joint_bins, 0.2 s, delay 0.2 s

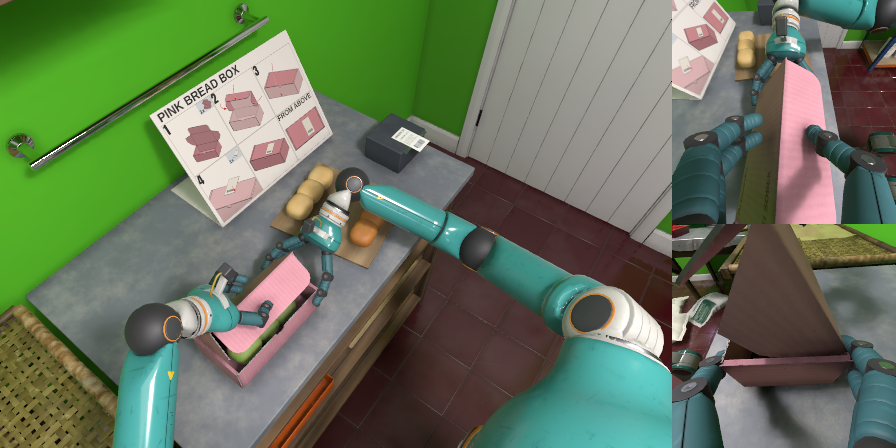R joints 71 42 -12 76 -82 85 -153, 604 -105 57, 0 85 -53, 100 0 0, 117, tips 0 -67 146, 12 67 147, -12 69 147. L joints 97 51 -43 86 -77 71 -131, 597 6 162, 6 -72 -69, -100 -1 -8, 48, tips 0 33 146, 12 -31 147, -12 -32 147. Torso joints 343. Base. Camera 224 245 916, 37 -48 -79, -79 -61 0

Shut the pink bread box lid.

128 128 128 128 128 128 128 201 128 129 128 128 127 129 128 127 128 122 131 126 139 118 118 126 69 128 125 128 128 131 128 128 131 128 128 128 128 128
